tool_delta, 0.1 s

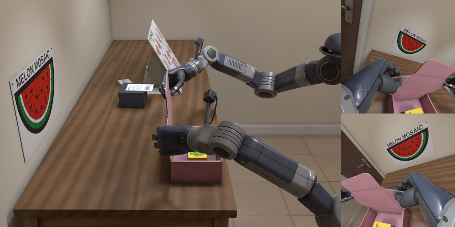R -2 494 1227, -10 43 -90, -99 0 12, 0, tips 16 44 121, 19 56 124, 4 57 124, -12 56 122, -28 58 109. L -6 495 941, -8 43 90, 100 0 9, 0, tips 17 -45 121, 23 -57 125, 5 -58 124, -13 -59 121, -28 -60 109. Base. Camera 1464, 0 42 91, 100 1 0

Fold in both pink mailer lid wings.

R500500501499500501500t503523488i500485494m500494497r501495498l500500500 L500500500500500500500t502479489i497517493m500506497r500502499l501501500 B500500500
